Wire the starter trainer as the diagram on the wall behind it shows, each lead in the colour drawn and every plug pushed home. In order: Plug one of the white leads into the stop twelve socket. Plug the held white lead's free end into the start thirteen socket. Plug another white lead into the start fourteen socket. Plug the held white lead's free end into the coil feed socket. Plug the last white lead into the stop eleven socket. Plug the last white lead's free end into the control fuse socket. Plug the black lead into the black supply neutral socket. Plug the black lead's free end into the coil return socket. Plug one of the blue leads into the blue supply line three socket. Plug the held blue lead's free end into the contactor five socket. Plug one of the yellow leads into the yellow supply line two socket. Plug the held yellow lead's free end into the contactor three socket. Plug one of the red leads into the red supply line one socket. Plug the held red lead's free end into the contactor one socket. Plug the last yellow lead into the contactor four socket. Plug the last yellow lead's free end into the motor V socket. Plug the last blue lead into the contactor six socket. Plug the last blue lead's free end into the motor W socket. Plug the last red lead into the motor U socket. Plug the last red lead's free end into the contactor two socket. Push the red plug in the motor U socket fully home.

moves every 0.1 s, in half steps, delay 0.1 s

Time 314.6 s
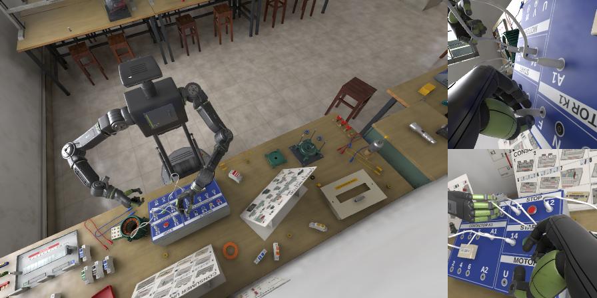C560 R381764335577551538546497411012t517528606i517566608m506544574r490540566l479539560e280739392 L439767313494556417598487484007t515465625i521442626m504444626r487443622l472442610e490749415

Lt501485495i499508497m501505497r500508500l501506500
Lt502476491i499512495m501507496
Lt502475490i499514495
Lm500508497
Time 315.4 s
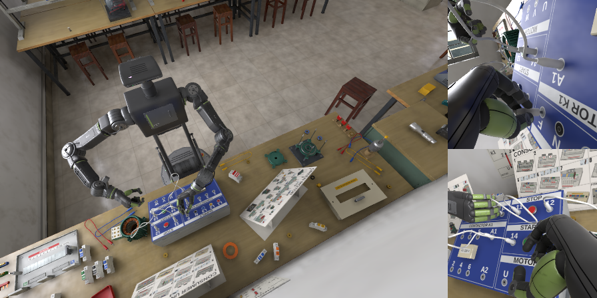C560 R381764335577551538546497411012t517528606i517566608m506544574r490540566l479539560e280739392 L439768313494556417598487484002t516461624i522443626m503444626r487451622l473449610e490749415

L503498501
hold
hold
hold
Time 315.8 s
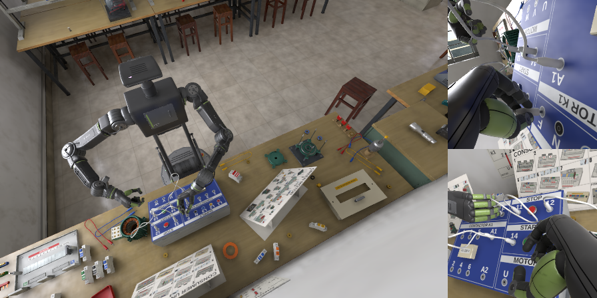C560 R380764335577551538546497411012t517528606i517566608m506544574r490540566l479539560e280739392 L439767313494556417598487484002t516461624i522443626m503444626r487451622l473449610e490749415

L506506498
L509512496
L511518494
L512522491
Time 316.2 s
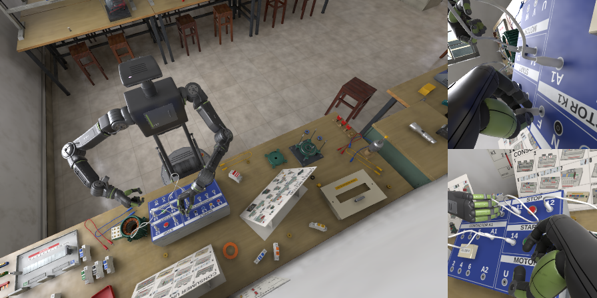C560 R380764335577551538546497411012t517528606i517566608m506544574r490540566l479539560e280739392 L440768312494556417598487484002t516460624i522443626m503444626r487451622l473449610e490750415

L512522491
L512524491
L513520489
L512520487
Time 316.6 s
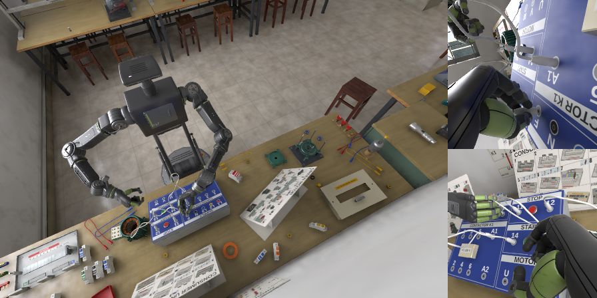C560 R380764335577551538546497411012t517528606i517566608m506544574r490540566l479539560e280739392 L440769312493555417598487484001t514459623i522443626m503443627r487451622l473449610e489750415

L507516491501498497500
L506520493
hold
L508518493
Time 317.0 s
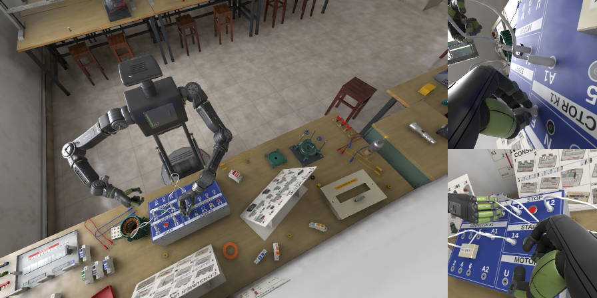C560 R380764335577551538546497411012t517528606i517566608m506544574r490540566l479539560e280739392 L440770312494555417598487484001t514459623i522442626m503443627r487451622l473449610e489750415

L503506497
L500496500
L498496501
hold
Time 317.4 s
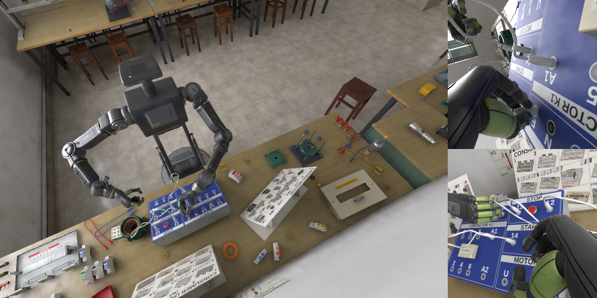C560 R380764335577551538546497411012t517528606i517566608m506544574r490540566l479539560e280739392 L440770312494556418598486484001t514459623i522442626m503443627r487451622l473449610e489750415

hold
hold
Lt503483494i498512495m501508496r500499500l499499500
Lt502495498i499504498m501500498r500492501l498492500
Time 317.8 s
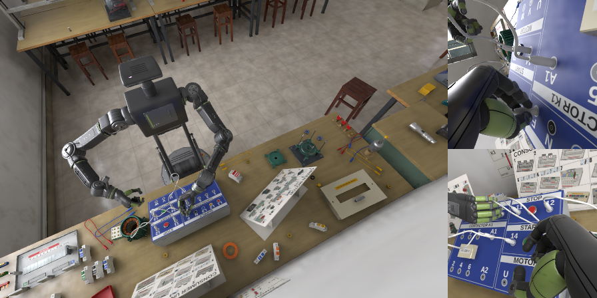C560 R381764335577551538546497411012t517528606i517566608m506544574r490540566l479539560e280739392 L440770312495556418598486484001t514459623i522442626m503443627r487451622l473449610e489750415

Lt501509501i500493500m500491500r500488500l498486500
Lt501514501i500491500m500488500r500483501l500485500
Lt500515501i500491499m501491499r500489499l501491500
Lt500508500i500495499m501497498r500493499l501494500
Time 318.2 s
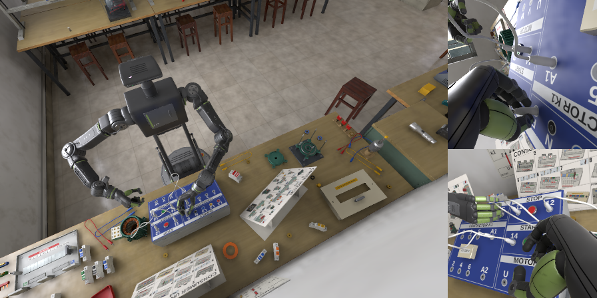C560 R380764334577551538546497411012t517528606i517566608m506544574r490540566l479539560e280739392 L440770312495556418598486484019t515469624i521435626m503434627r487437622l471435610e489750415

Lt500502500i500499500r500498499
Lm500501500
R486494492504494509500t500502500i500498499 L502492510
R458490473510484526500t500505499i501495498m500500498r500500498l500501499 L501484525
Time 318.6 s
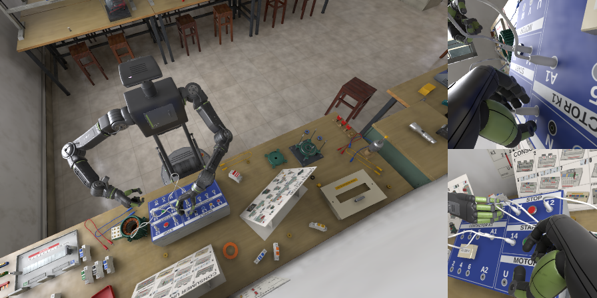C560 R380764335576551539547498412012t517528606i517566608m506544574r490540566l479539560e280738391 L440770312495556417598486484026t515474624i521433626m504433625r487433621l472431610e490750415

R437486458517480539500t500502499i500498499m499500500r500499500l500501500 L499478537
R429484454520484546500t501504498i501496498m500500498r500500498l500501498 L496476540
R428484457520492548500t500499501i500502501m500500501r500500501l500500501 L493474543e526492518
R426486457520500548500t500498501 L489470549
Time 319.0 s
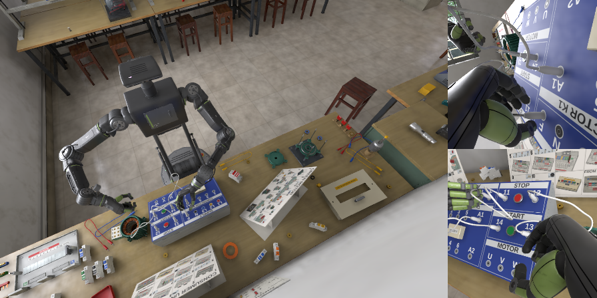C560 R366763326554564554554523419006t518532605i518562606m506544573r490540565l479540558e285733380 L440765319495556417598486485025t515473624i521433626m504433626r487433621l472431610e495750420

R424488458520508546500 L486466552501502502500
R424488458515518546500 L482466554503502501500
R425488460510526543500 L488462552504500500500l501500499
R428488461507532540500 L496456546507500502500
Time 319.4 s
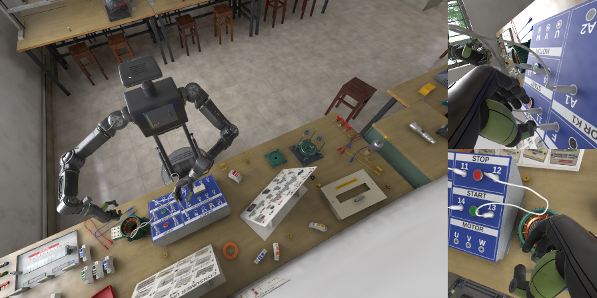C560 R349761316536572559533549420010t517529606i518565608m506544574r490540566l478539560e290731373 L436759329495557418598486484025t515473624i521433626m504433626r487433621l472431610e500748424

R433488463502536538500 L507452540510502503500
R436490467496540536500 L515448535511502502500
R439490470491542533500 L518446532511500502500
R443490473488542530500 L520444531514500503500
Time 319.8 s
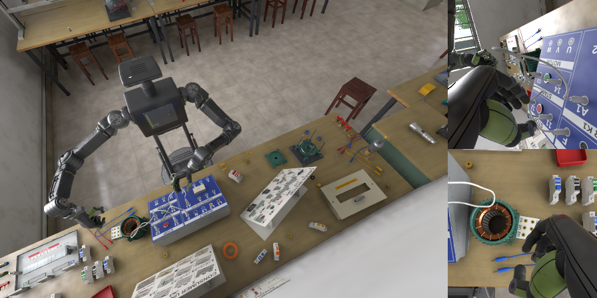C560 R334759307531581550496554416010t517529606i518565608m506544574r490540566l478539560e290727372 L438749337493563422598489483025t515473624i521433626m504433626r487433621l473431609e504742425

R446490476485542529500 L522444530514500503500
R450490476483542528500 L522442530514500503500
R453490477481542529500 L522444530516500503500
R454492479481542529500 L521444528516500503500
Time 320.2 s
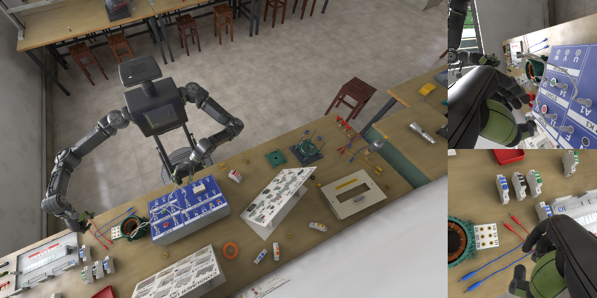C560 R322758300526592531459539418010t517529606i518565608m506544574r490540566l478539560e288725373 L442737344492570429598493482025t515473624i521433626m504433626r487433621l473431609e507735424

R456492480481540529500 L521444528514502503500
R458492480481540529500 L522442530514502503500
R460492479481540529500 L522444530514500503500
R461492481479540529500 L522444530513500501500
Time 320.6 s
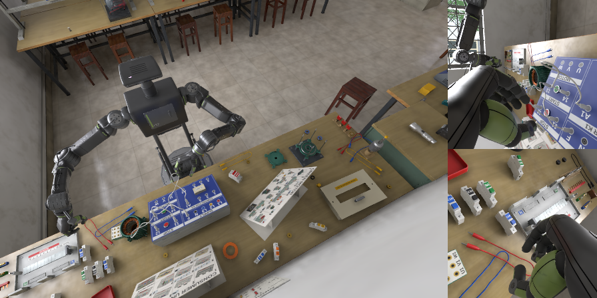C560 R311756294512599511430516431010t517529606i518565608m506544574r490540566l478539560e289725372 L446725350489577437598498481025t515473624i521433626m504433626r487433621l473431609e509727424

R469494486483532522500 L517456523511500500500
R485496495492516512500 L509476512
hold
hold
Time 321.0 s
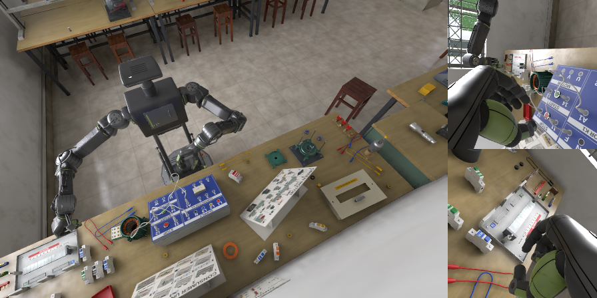C560 R306756291500600500417500444010t517529606i518565608m506544574r490540566l478539560e291726371 L449719354489581442598500481025t515473624i521433626m504433626r487433621l473431609e509723423

hold
hold
hold
Re506516498 L501498504
Re511528496
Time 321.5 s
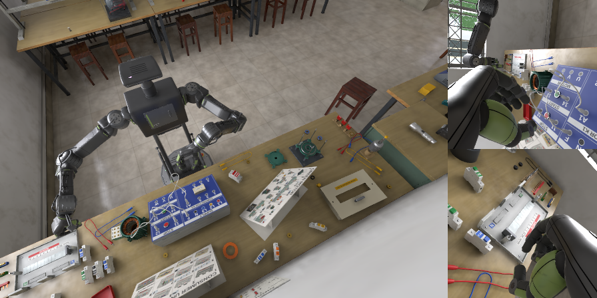C560 R306756291500600500417500444010t517529606i518565608m506544574r490540566l478539560e291727371 L449719354489581442598499481025t515473624i521433626m504433626r487433621l473431609e509723423

R503498501e517534494 L501498504
Re519534493
Re519534493
Re519530493
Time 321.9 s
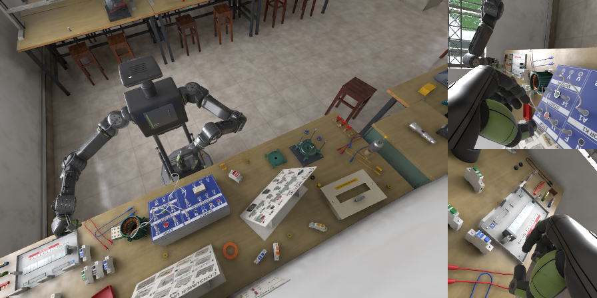C560 R306756291500600500417500444010t517529606i518565608m506544574r490540566l478539560e295734370 L449719354489581442598499481025t515473624i521433626m504433626r487433621l473431609e509724423

hold
hold
hold
B500499500
B500496500
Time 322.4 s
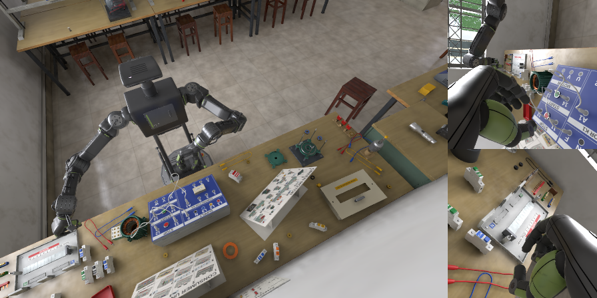C560 R306756291500600500417500444010t517529606i518565608m506544574r490540566l478539560e296736369 L449719354489581442598499481025t515473624i521433626m504433626r487433621l473431609e509723423

B500491500
B499486500
B499481500
B499475500
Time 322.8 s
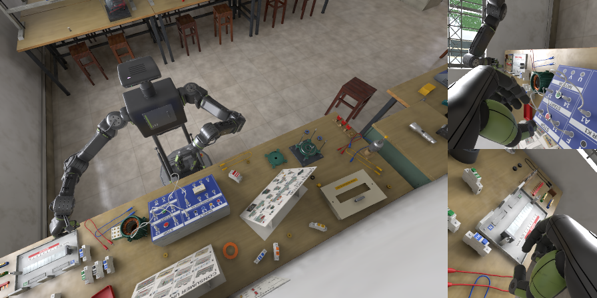C560 R302756289500600500417500444010t517529606i518565608m506544574r490540566l478539560e291736367 L445719352489581442598500481025t515473624i521433626m504433626r487433621l473431609e504723421

B499470500
B498465500
B498461500
B498457500
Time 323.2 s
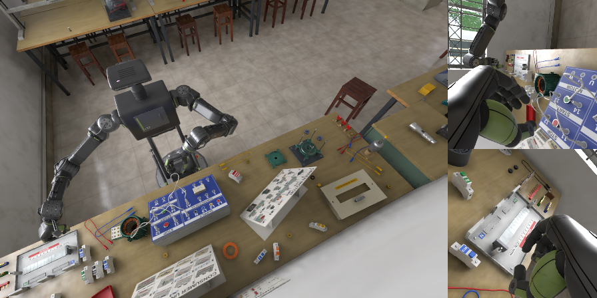C560 R289756284500600500417500444010t517529606i518565608m506544574r490540566l478539560e277736362 L433719347489581442598500481025t515473624i521433626m504433626r487433621l473431609e490723416

B498454500
B498450500
B498446500
B497443500
